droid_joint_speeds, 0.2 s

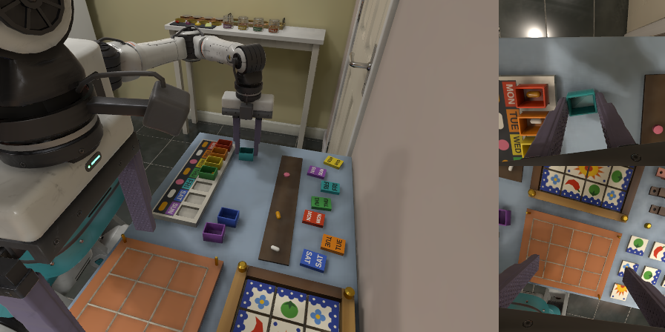R joints 122 52 -83 119 -55 108 -107, 318 -208 224, 0 0 -100, 0 -100 0, 128. L joints 79 69 -73 119 -90 98 -39, 385 314 31, 0 1 -100, 100 3 0, 42. Torso joints 243. Base. Camera 474 -357 504, -9 78 -62, 99 14 3

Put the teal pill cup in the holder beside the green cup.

[0.01, -0.01, 0.00, -0.01, 0.01, 0.01, 0.00, 0.00, 0.37, -0.03, -0.05, -0.02, 0.29, 0.19, 0.06, 0.71, -0.004, 0.000, 0.000, 0.00]
